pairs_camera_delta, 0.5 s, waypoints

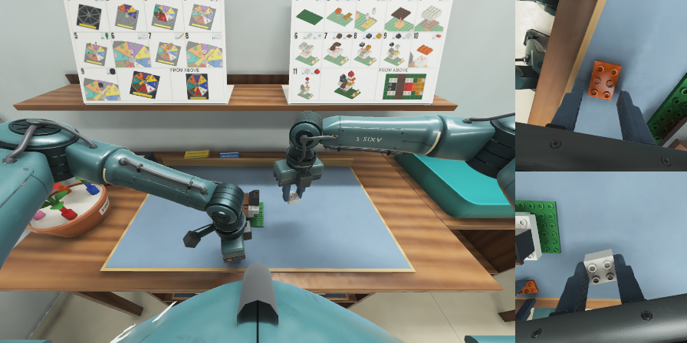R 100 68 493, 0 74 68, 97 -17 18, 30. L -60 215 466, 0 74 67, -19 -66 73, 41. Base. Head 0 42. Camera 511, 0 -74 -67

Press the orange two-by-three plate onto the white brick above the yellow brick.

R: position x=-140 y=-29 z=-8 rotation rx=+0.1 ry=+8.9 rz=+9.0 grip=-30 | L: position x=+1 y=+0 z=+1 rotation rx=+0.1 ry=+0.1 rz=+0.0 | head pan=+0.1 tilt=+0.0
